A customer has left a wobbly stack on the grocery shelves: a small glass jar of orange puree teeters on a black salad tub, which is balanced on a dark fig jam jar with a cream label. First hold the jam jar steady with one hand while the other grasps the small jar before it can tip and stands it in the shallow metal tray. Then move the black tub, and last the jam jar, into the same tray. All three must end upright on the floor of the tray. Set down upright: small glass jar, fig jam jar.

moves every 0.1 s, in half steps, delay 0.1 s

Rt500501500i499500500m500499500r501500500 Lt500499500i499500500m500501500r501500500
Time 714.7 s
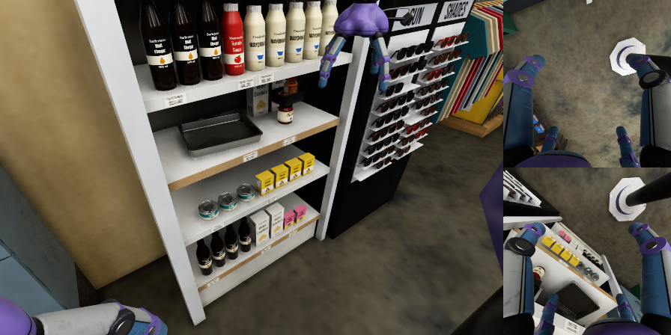C536 R571557441500600500415500448195t500390679i609500679m500609679r391500679 L464563249500600500546500589195t500610679i610500679m500390679r390500679

R492508502499502502500t500512500i488500500m500488500r512500500 L506500500504498499500t500488500i488500500m500512500r512500500
R481520506496506507500 L516502499508494498500i488500500m500512500r512500500
R465534510491510513500t500510500i489500500m500489500r511500500 L526508505513490494500t500489500i489500500m500511500r511500500
R451544517489514518500t500500501i498500501m500498501r502500501 L533514513521488492500t500494500i489500500m500511500r511500500
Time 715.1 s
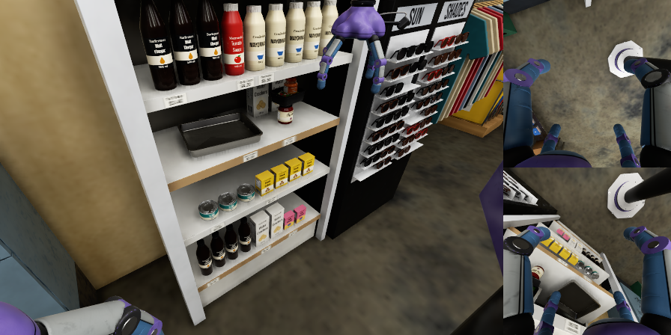C536 R567561442495600497413494451175t500402679i597500679m500597679r403500679 L467563250502600505542494591176t500598679i598500679m500402679r402500679

R443552519489514520500t500507502i486500503m500486503r514500503 L533524526524488489500t500495500i489500500m500511500r511500500
R439552518490514524500t500499499i498500499m500498499r502500499 L527532534526488488500t500495500i489500500m500511500r511500500
R437554521489514526500t500501498 L525538541525490486500t500494500i489500500m500511500r511500500
R431558521488516529500t500500499i501500499m500501499r499500499 L523548549527490486500t500493500i489500500m500511500r511500500
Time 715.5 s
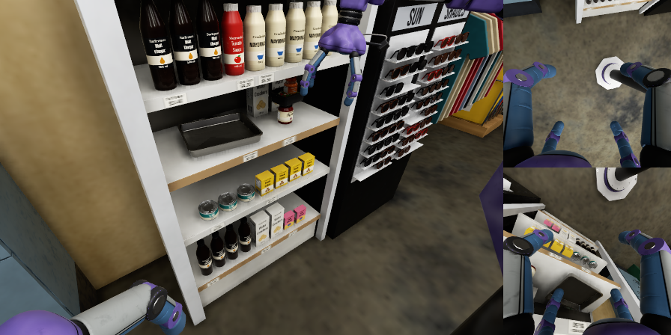C536 R556571445481598491411479460166t500405680i590500680m500590680r410500680 L473568256508597521534477591159t500592679i586500679m500414679r414500679

R425560520486516531500t500514501i484500501m500484501r516500501 L523560556530490481500t500492500i489500500m500511500r511500500
R423560523487516533500t500501500i502500500m500502500r498500500 L522566560531488478500t500491500i489500500m500511500r511500500
R425558522487518533500 L522568560531488478500t500491500i495500500m500505500r505500500
R430550519489516533500t500493499 L522568554529488479500t500491500i495500500m500505500r505500500
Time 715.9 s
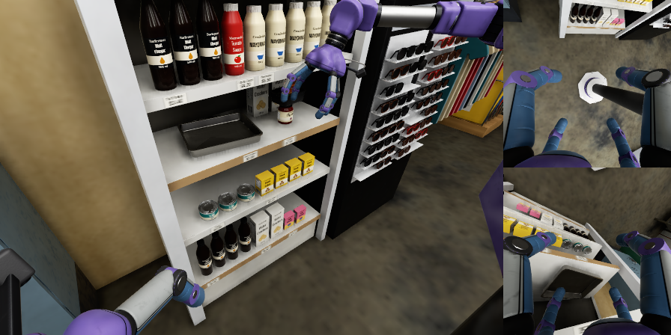C536 R541583449459590484414456474158t500410680i587500680m500587680r413500680 L478581268518589542522454586136t500582679i573500679m500427679r427500679

R436546517489516533500 L519566549527488479500t500491500
R441544518491516532500 L520564546525488478500t500502500
R447540518491518534500 L521566542525486478500t500500499
R451538519491518534500 L521568544525486478500t500496499i493500499m500507499r507500499
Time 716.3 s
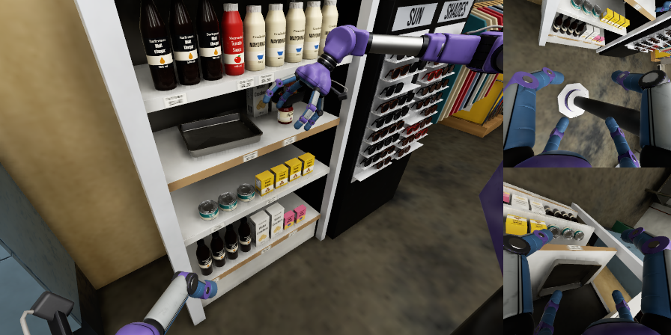C536 R526593453436575483426434489170t500405679i595500679m500595679r406500679 L483596280528573563503434575127t500576679i570500679m500430679r430500679

R458536521493520533500 L521568544526484476500t500484498i480500497m500520497r520500497
R463534517493520533500 L518564545525484478500t500498500i501500500m500499500r499500500
R472530517496520530500 L514560540523484479500t500500501i506500501m500494501r494500501
R480526516496520528500 L509552539520486482500
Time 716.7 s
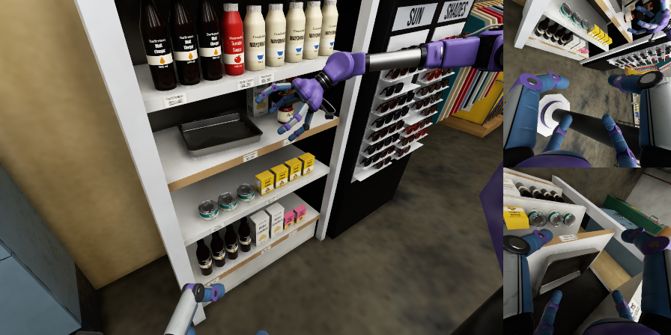C536 R519599456421560489440420501170t500405679i595500679m500595679r405500679 L487607289531557576486424563110t500568678i562500678m500438678r438500678

R486522517497520526500 L501548539518486484500
R492522515499518523500 L498544542518486484500
R493520512498518521500 L493544548518488484500
R497518511497518520500 L488540552516490485500
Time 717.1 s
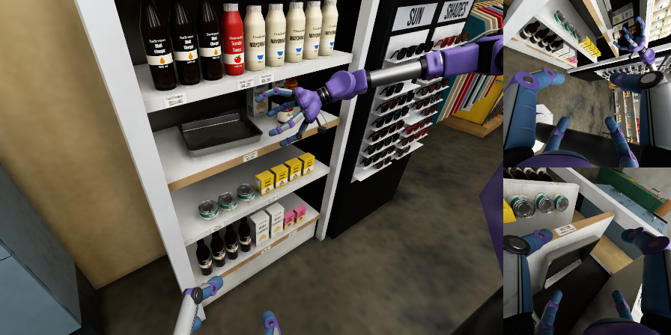C536 R516603460411545499455411510170t500405679i595500679m500595679r405500679 L487617298529541586470418549119t500570679i569500679m500431679r431500679

R499514511497518520500 L485536555516492485500
R503514510499520519500 L483536561516494485500
R507518510499522519500 L478536573516494483500
R510518514498524521500 L475534583516496483500
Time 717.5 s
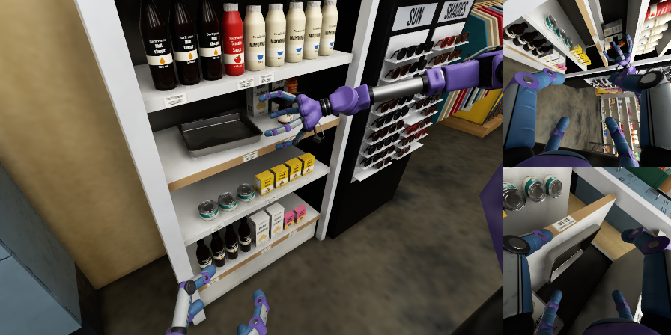C536 R516607463406530513472406517170t500405679i595500679m500595679r405500679 L483625313529524593456417535119t500570679i569500679m500431679r431500679

R514516512498528521500 L471532592518500482500
R517514509498528521500 L474528593518502482500
R512510507500518513500 L483516563509502489500
hold
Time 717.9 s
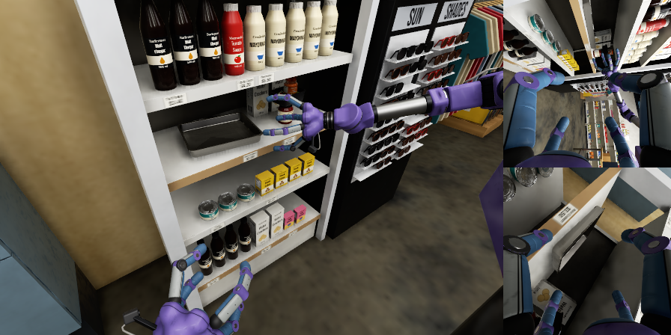C536 R519609466406518529488403522170t500405679i595500679m500595679r405500679 L479630329532510594447419527119t500570679i569500679m500431679r431500679

R502498499500502500500
L499500498
L500500500
hold
